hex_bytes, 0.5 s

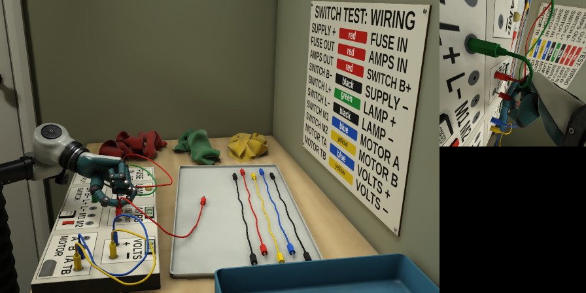R -208 425 886, 42 51 -75, 87 0 49, 0, tips 16 38 107, 19 52 108, 7 45 63, -10 43 56, -22 42 51. Base. Camera 503, 0 31 95, 100 0 0

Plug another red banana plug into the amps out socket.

8437EB7837F282B804FFF800800800800800800800800800800800800800800800800800800
